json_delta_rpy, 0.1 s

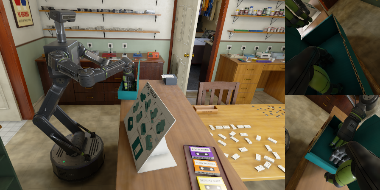R 501 -176 999, -1 -14 -99, 15 98 -14, 31, tips 15 24 124, 21 70 125, 4 70 125, -12 70 122, -28 72 109. L 524 -13 897, 1 0 -100, -2 100 0, 62, tips 15 -9 124, 21 -86 125, 4 -87 125, -13 -88 122, -27 -89 109. Base. Camera 503 -1401 1538, 9 89 -44, 100 -8 3

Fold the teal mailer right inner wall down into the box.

{"right": {"position": {"x": -1.6, "y": 4.9, "z": -7.4}, "rotation": {"roll": 3.0, "pitch": -0.1, "yaw": -1.0}, "grip": 0.36}, "left": {"position": {"x": 0.4, "y": 0.1, "z": 14.8}, "grip": 0.68}}
